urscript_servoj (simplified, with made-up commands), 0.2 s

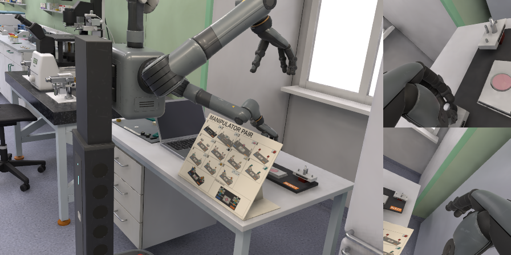R joints 109 142 -75 112 -73 89 -172, 337 -448 532, 0 0 -100, 98 -19 0, 96, tips 17 -13 122, 29 106 123, 6 107 125, -18 107 121. L joints 62 11 -72 60 37 -49 48, 673 -107 84, 0 0 -100, -91 41 0, 12, tips 17 -33 123, 25 -61 124, 6 -63 124, -14 -43 56. Torso joints 679. Base. Camera -471 -1392 715, 47 83 -31, 88 -47 7
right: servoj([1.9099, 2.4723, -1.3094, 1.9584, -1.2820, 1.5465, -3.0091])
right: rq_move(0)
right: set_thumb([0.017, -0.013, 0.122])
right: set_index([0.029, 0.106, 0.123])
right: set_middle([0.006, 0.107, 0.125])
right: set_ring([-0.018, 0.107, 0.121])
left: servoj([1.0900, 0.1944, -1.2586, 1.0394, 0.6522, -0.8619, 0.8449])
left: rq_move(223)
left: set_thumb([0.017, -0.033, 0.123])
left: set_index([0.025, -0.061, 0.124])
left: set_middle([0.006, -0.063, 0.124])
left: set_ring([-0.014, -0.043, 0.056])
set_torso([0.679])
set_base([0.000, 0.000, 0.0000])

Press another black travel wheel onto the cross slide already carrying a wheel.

right: set_index([0.029, 0.106, 0.124])
left: servoj([1.0930, 0.1911, -1.2582, 1.0308, 0.6564, -0.8651, 0.8426])
left: rq_move(255)
left: set_thumb([0.020, -0.059, 0.112])
left: set_index([0.024, -0.048, 0.119])
left: set_middle([0.006, -0.049, 0.117])
left: set_ring([-0.013, -0.042, 0.056])
